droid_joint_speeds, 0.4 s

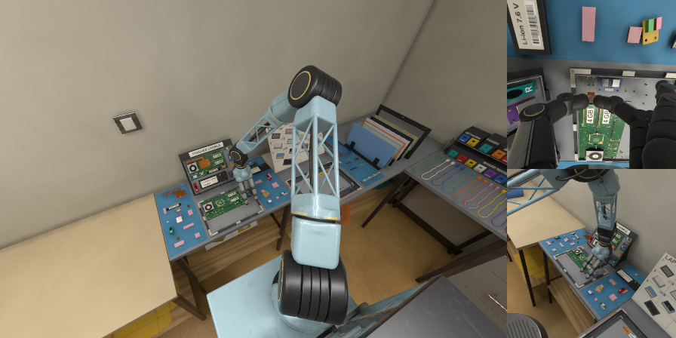R joints 35 55 36 109 -55 35 -145, 675 -86 42, 0 0 -100, -100 -4 0, 6, tips 0 -16 158, 30 113 166, 0 13 161, -30 113 166. Torso joints 562. Base. Camera 12 167 934, 62 -30 -72, -44 -90 0

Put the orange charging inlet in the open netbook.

[0.03, 0.06, -0.05, -0.03, -0.03, -0.04, -0.05, 1.00, 0.000, 0.000, 0.000, 0.000, 0.000, 0.000, 0.000, 0.000, 0.000, 0.000, 0.000, 0.000, 0.000, 0.000, 0.000, 0.000]
